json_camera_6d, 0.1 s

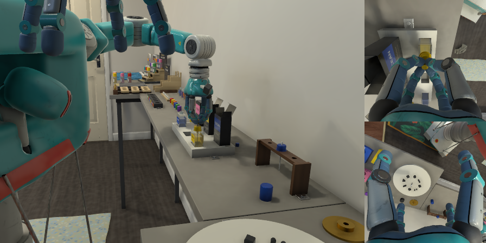R -87 -79 287, -1 97 25, 15 -25 96, 126, tips 0 -73 123, 72 0 123, 0 72 123, -72 0 123. L 47 -5 878, -2 97 25, -54 20 -82, 6, tips 0 9 122, 10 0 122, 0 -10 122, -9 0 123. Base. Camera 321, 1 -97 -25
{"right": {"position": [-0.087, -0.079, 0.287], "rotation": [-0.989, -0.050, 0.141, 0.149, -0.249, 0.957], "gripper": 0.126, "thumb": [0.000, -0.073, 0.123], "index": [0.072, 0.000, 0.123], "middle": [0.000, 0.072, 0.123], "ring": [-0.072, 0.000, 0.123]}, "left": {"position": [0.047, -0.005, 0.878], "rotation": [0.844, 0.149, -0.514, -0.535, 0.204, -0.820], "gripper": 0.006, "thumb": [0.000, 0.009, 0.122], "index": [0.010, 0.000, 0.122], "middle": [0.000, -0.010, 0.122], "ring": [-0.009, 0.000, 0.123]}, "base": [0.000, 0.000, 0.000]}

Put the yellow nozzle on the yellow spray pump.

{"right": {"position": [-0.086, -0.079, 0.288], "rotation": [-0.989, -0.050, 0.141, 0.149, -0.249, 0.957], "gripper": 0.126, "thumb": [0.000, -0.073, 0.123], "index": [0.072, 0.000, 0.123], "middle": [0.000, 0.072, 0.123], "ring": [-0.072, 0.000, 0.123]}, "left": {"position": [0.046, -0.007, 0.878], "rotation": [0.844, 0.153, -0.513, -0.535, 0.201, -0.820], "gripper": 0.000, "thumb": [0.000, -0.008, 0.111], "index": [-0.015, 0.002, 0.105], "middle": [0.000, 0.014, 0.105], "ring": [0.017, 0.002, 0.105]}, "base": [0.000, 0.000, 0.000]}
